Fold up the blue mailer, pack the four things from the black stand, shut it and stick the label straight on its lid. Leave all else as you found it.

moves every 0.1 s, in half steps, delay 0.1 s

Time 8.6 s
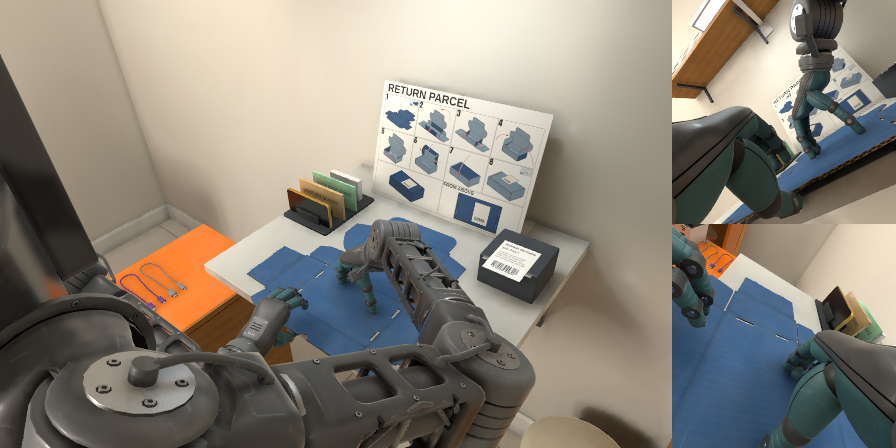C535 R500673428500600501447499585090t516491624i521599625m506594624r488599622e527604322 L471667410536564568470577444037t515480624i521429625m504428625r488430622e370634410

R504536489496500499500t497507501m496510502 L514454522504500497500t502476494i500510498m500505499
Rt497507501m496511502 L523462532504500497500t503470491i499511497m500506499
Rt497507501m496511502 L528472537504500497500t503477492i500506498m500503499
Rt496507501m497511502 L531486543500500500500t502483494i500504499m500504499r500504500
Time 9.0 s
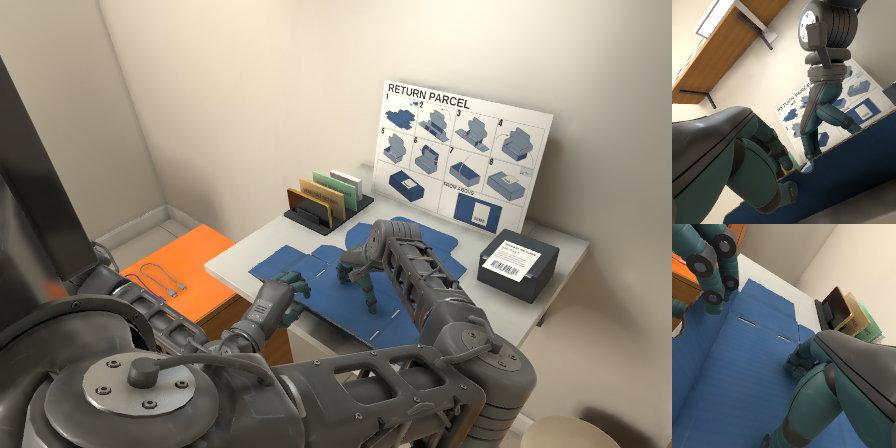C535 R500673428500600501447499585089t517493624i521599625m504596625r488599622e528604322 L474660415537561570471579446011t515464621i520443622m504434623r488433622e371632413

Rt496507501m497512501 L533500542494500503500t501496499i500499501m500502500r500505500e517490515
R500538490 L531516543487500507500t500505503i500496503m500500502e519490513
Rt496507501m498512501 L528528537482500510500t500505503m500500502r499500500e516494509
Rt495507501m498513501 L520534529485500509500t500503503i500500501m500501501r500499500
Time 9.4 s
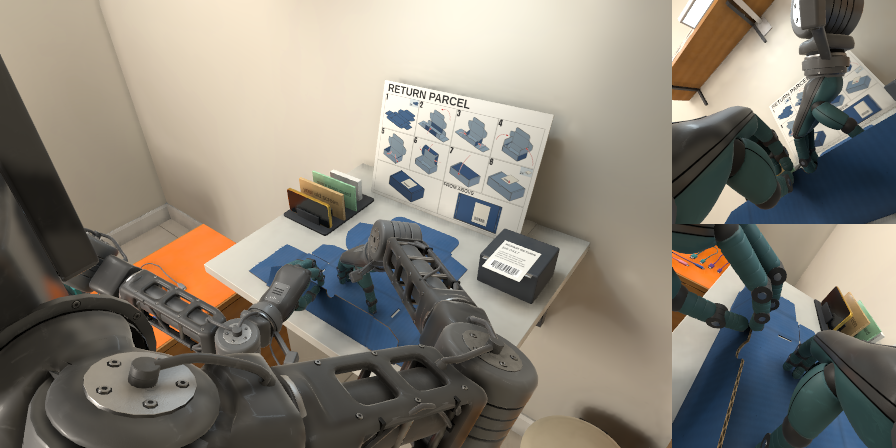C535 R500672428500600501447499585088t516495624i521599625m503596625r488599622e528604322 L481660423536566566469575442004t516457619i521441624m504436624r488438622e375630416

L512534518491500506500t500501501i500503499m500503499r500499500
L505532513494500503500t500505503i500501500m500501500r500505500
Rt495506501m499513500 L505534515496500503500t500515506i500496502m500501501r500501500
Rm499513500 Li500496501m500498501r500503500
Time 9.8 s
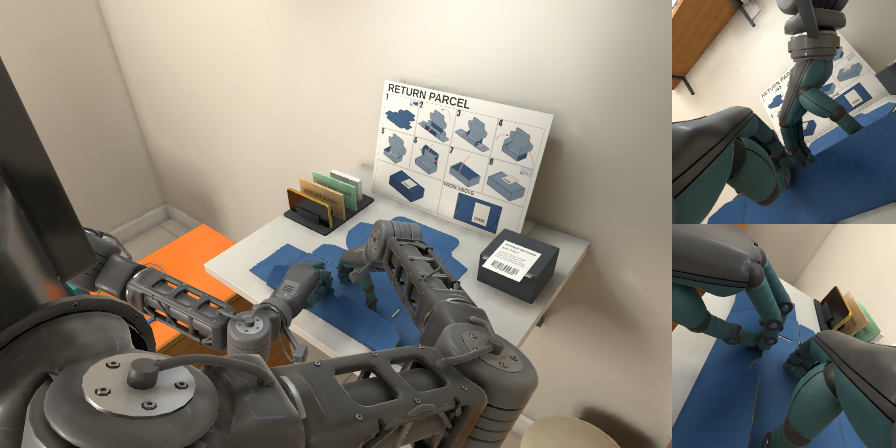C535 R501672428500600502448499585087t515496625i521599625m502598626r488599622e528604322 L483665426534571562467571437000t514452618i521441624m504437624r487439622e376630416

Rm500513500 L500524510t501513505i501500500m500499500r500502500
Rt496504500 Lt502511505i500503499m500501499
Li500503499
Rm501512499
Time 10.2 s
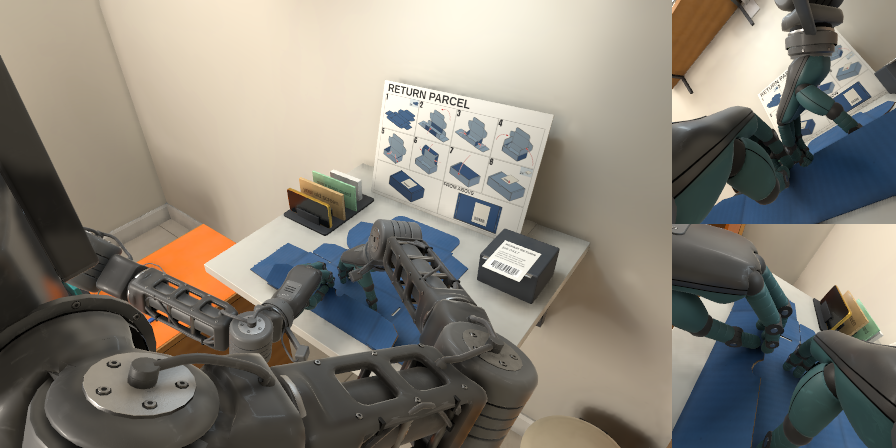C535 R501672428500600501448499585087t515497625i521599625m502599626r488599622e528603322 L484666426534571562467571437000t514451617i521438625m504436625r487441622e377630416

Rt497503500 L500530510
Rm502511499 L500540510
Rm502507500 L500550510
Rm502505501 L500556510
Rm502503501 L500554512
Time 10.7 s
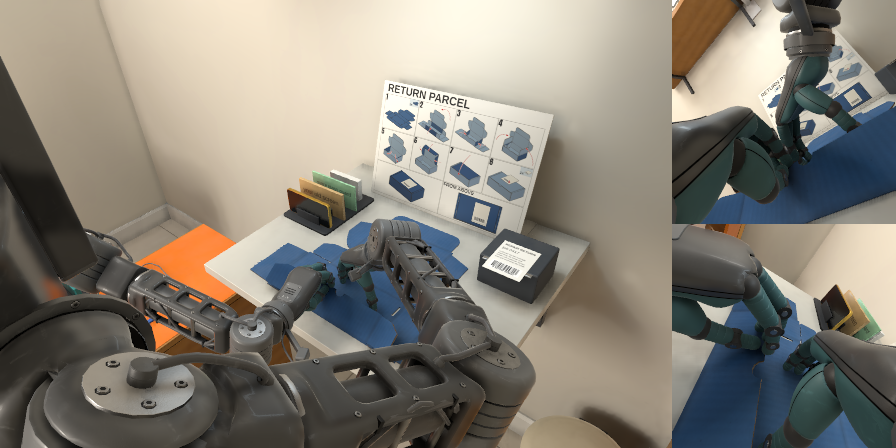C535 R501673428500600501448499585091t514496624i521599625m503604625r488599622e528603323 L484667426535570563468572438000t513448616i521435625m504433625r487441622e377630415

Rt497504501m502502501
Rm502502501 L498550513493500507500
Rt498504501m502501501
Rm502500501 L499546515t502516508
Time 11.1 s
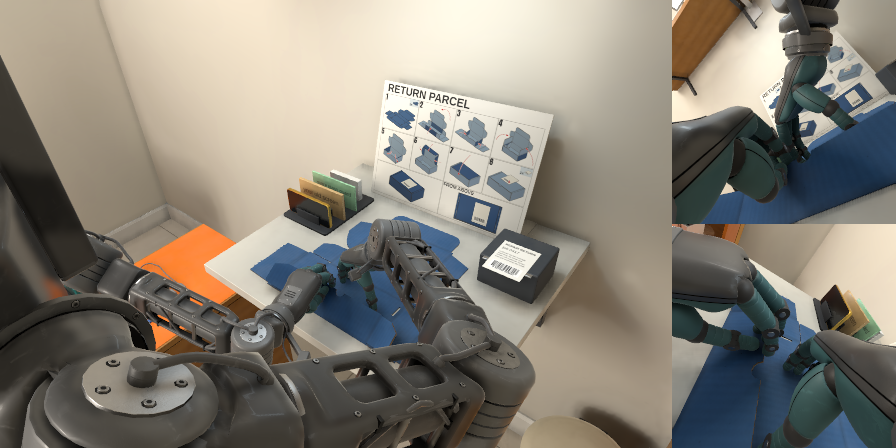C535 R501673429500600501448499586091t515495624i521599625m504603625r488599622e528603323 L484667426535569564469573439000t513447615i521433626m504431624r487441622e377631414

Rm502499501 L499526516491502508500t502519508i500506499m501505501r500499500
Rm502498502 L497504517491504508500t502523509i500503499m500503501r500495500e492486520
L495484517491504508500t501526509i500500499m500501501r500492500e489482525
Rm501497502 L494472511493504505500t501525508i500498500e486482523
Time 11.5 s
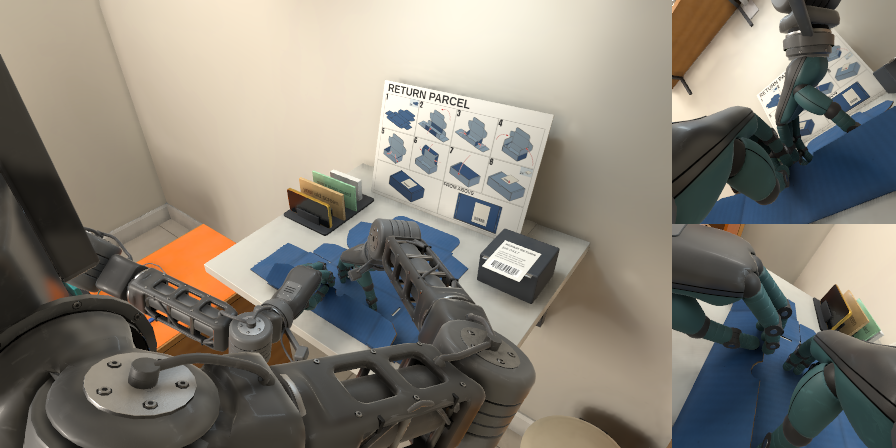C535 R501673429500600501448499585091t515495624i521599625m504603625r488599622e528603323 L484666427534571561466570438002t515452617i521436625m504435625r487438622e376630416

Rm501496502 L488472492493508505500t500525506
Rt498504501i500499500m500499501 L482480469489512508500t498521504
Rt499507501i500496501m499498501 L481490457479520516500t499516502
Rt499511502i500494502m500497501 L490498457468528525500t500501501r500501500
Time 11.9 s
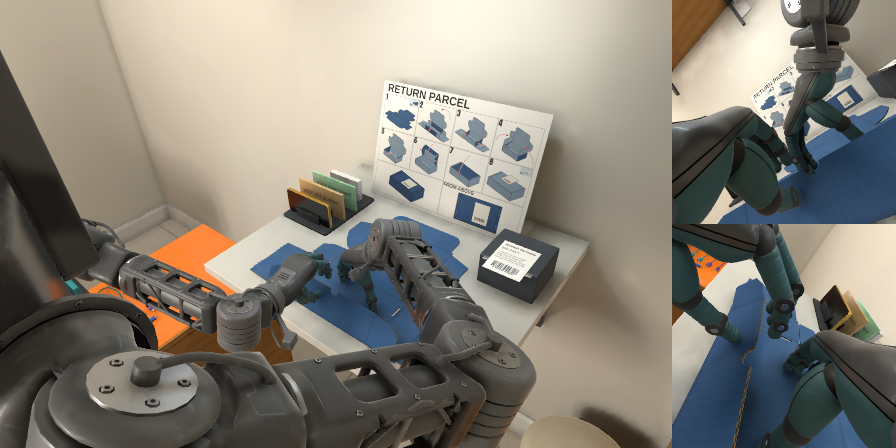C535 R501673429500600501448499585091t515494624i521598625m504603625r488599622e528604323 L482660424534577554458564436031t515479625i521433625m504433625r487433622e373627420

Ri500495501 L497508462460534532500t501487498i500503499m500501499r500506500e482466534
Rm500496501 L498516468457534539500t501482497i500505499m500502499r500502500e495462538
Rt500514502i500495501m500495501 L499514476460530536500t501485497e502466532
Rt500515502i500494501 L500512482469524529500t500491498i499503499m500502500r500502500e507474523
